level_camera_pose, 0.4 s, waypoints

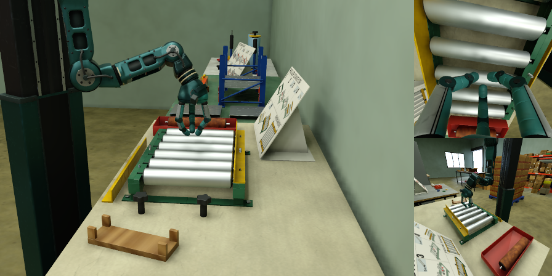R -41 405 1279, -1 100 -1, -90 0 43, 20, tips 0 -18 153, 16 9 152, -16 9 153. Base. Camera 551, 0 32 95, 100 -1 0
R490601570499600499410500543020t500500500i500500500m500500500 B500500500

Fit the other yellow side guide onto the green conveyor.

R467604572497600499424498565020t500499500i501501500
